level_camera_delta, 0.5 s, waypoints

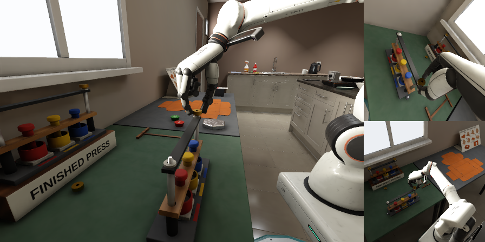R 46 140 526, 0 100 0, -90 0 -44, 14, tips 22 43 176, 22 92 177, 10 63 99, -14 59 88, -31 58 80. Base. Camera 337, 0 33 95, 100 0 0

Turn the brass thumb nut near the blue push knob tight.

R500500499500500500490t478508500i520493500m500500499r500500500l500500500 B500500500
